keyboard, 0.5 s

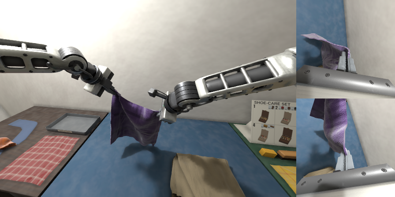R 54 280 373, -26 77 59, 21 -55 81, 3. L -166 193 432, 25 75 61, 41 -65 64, 3. Base. Head -2 28. Camera 1384, 0 47 88, 100 0 0

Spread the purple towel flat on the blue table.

R> d19 r26 w29 i7 e5 l11 x3 L> a3 f22 w18 i4 q11 l4 x3
